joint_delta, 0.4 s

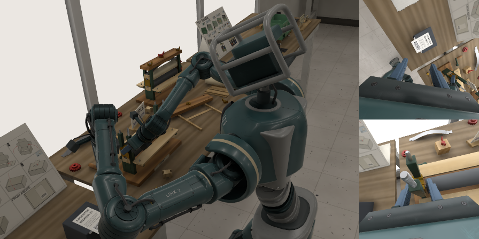R joints 103 8 -119 96 -129 65 105, 559 9 143, 71 0 -70, 1 -100 0, 40. L joints 120 74 -94 120 100 -97 -83, 395 318 307, 24 0 -97, 75 -64 19, 58. Torso joints 388. Base. Camera -270 925 986, 46 -73 -51, -86 -51 -5

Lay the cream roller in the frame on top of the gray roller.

R539514521571524543520500 L500500500500500500500500 B500500500
